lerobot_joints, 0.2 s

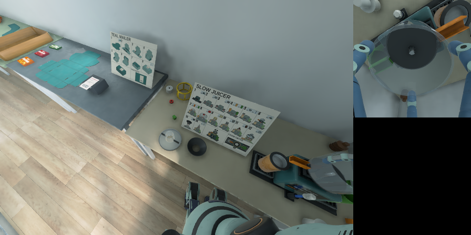R joints 55 7 108 8 60 -75, 237 -342 1029, -2 0 -100, 96 27 -2, 125, tips 0 -72 148, 61 34 147, -60 34 147. Torso joints 228. Base. Camera 43 225 1462, 52 12 -85, 23 -97 0
{"j1.pos": 55.2, "j2.pos": 7.5, "j3.pos": 107.7, "j4.pos": 8.3, "j5.pos": 60.0, "j6.pos": -74.9, "grip.pos": 88, "thumb_x.pos": 0.0, "thumb_y.pos": -72.4, "thumb_z.pos": 147.7, "index_x.pos": 60.5, "index_y.pos": 33.9, "index_z.pos": 147.0, "middle_x.pos": -60.5, "middle_y.pos": 34.2, "middle_z.pos": 147.0, "t1.pos": 228.2, "forward.pos": 0.0, "left.pos": 0.0, "turn_left.pos": 0.0}

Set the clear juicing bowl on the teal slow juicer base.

{"j1.pos": 55.0, "j2.pos": 8.1, "j3.pos": 108.6, "j4.pos": 8.3, "j5.pos": 58.4, "j6.pos": -74.9, "grip.pos": 78, "thumb_x.pos": 0.0, "thumb_y.pos": -50.3, "thumb_z.pos": 149.8, "index_x.pos": 28.4, "index_y.pos": 15.1, "index_z.pos": 147.0, "middle_x.pos": -28.6, "middle_y.pos": 17.0, "middle_z.pos": 147.5, "t1.pos": 228.2, "forward.pos": 0.0, "left.pos": 0.0, "turn_left.pos": 0.0}
